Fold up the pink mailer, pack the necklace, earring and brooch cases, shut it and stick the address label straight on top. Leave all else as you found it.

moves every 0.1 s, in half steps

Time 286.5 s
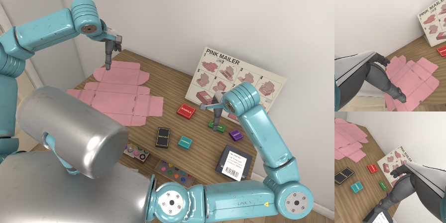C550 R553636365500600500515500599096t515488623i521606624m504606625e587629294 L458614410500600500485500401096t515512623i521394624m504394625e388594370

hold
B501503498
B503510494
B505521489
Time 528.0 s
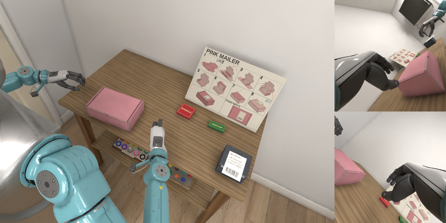C550 R504673367504569572504428569031t515524624i521570625m504570625e497644245 L407676433571569510431572491031t515476624i521431626m505430625e304657380

R584502420513508500500
R588502426511512499500
R592500433508514500500
R595500440506516500500
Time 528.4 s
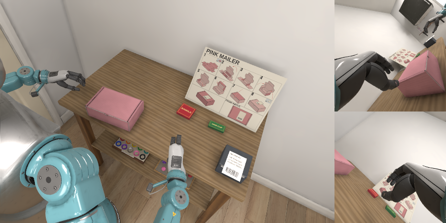C550 R522672351509564577507423563031t515524624i521570625m504570625e487644238 L407676433571569510431572491031t515476624i521431626m505430625e304657380

R596500443502516499500
R598498443502518499500
R597498445502520499500
R597498445504522499500e500510506
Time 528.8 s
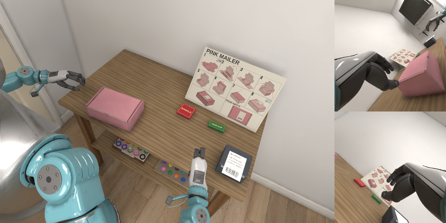C550 R543672339519562576514421560031t515524624i521570625m504570625e487643237 L407676433571569510431572491031t515476624i521431626m505430625e304657380

R595498445504524499500e502512509
R595498445502524499500e505512512
R595498445502524499500
R595500445504526499500
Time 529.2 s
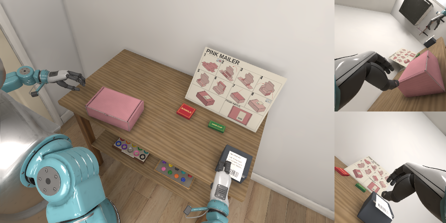C550 R564671327532560574524420555031t515524624i521570625m504570625e488646240 L407676433571569510431572491031t515476624i521431626m505430625e304657380

R568500461502520499500
R528500483
hold
hold
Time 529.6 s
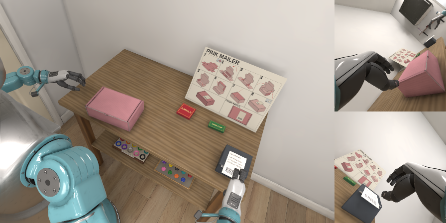C550 R573671322538559571528419552031t515524624i521570625m504570625e490647242 L407676433571569510431572491031t515476624i521431626m505430625e304657380

hold
hold
R503536503507500496500
R507572506517500492500t500504500i500497500m500499500
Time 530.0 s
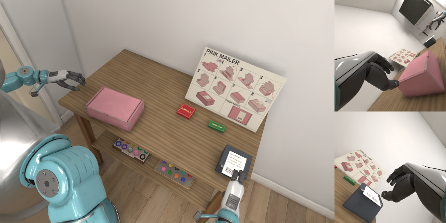C550 R574676322540555573526417549031t515524624i521570625m504570625e489649243 L407676433571569510431572491031t515476624i521431626m505430625e304657380

R507582512519500491500t500502500i500498500m500498500
R508568517515500492500t500504500i500498500m500499500
R510546522510500493500t501508498i500495499m500497499
R514528525507500496500t500499500i500499500m500499500
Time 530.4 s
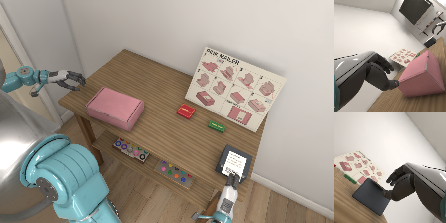C550 R576688326543544579521410539022t516530624i521566625m504568625e491661258 L407676433571569510431572491031t515476624i521431626m505430625e304657380

R515516527505500497500t500498500
R515508527504500499500
R509502517
R504500507500500500500
